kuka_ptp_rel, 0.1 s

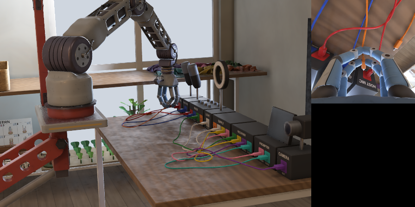R joints -44 62 70 0 47 -79, 770 488 58, 1 1 -100, -55 84 0, 0, tips 18 -5 144, 18 4 143, -18 11 146, -18 -10 146. Torso joints 446. Base. Camera 70 -1669 527, 28 94 -20, 96 -29 -3

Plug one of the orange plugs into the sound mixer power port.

PTP_REL {A1 1.14, A2 -1.91, A3 4.00, A4 -0.07, A5 -2.18, A6 2.44}
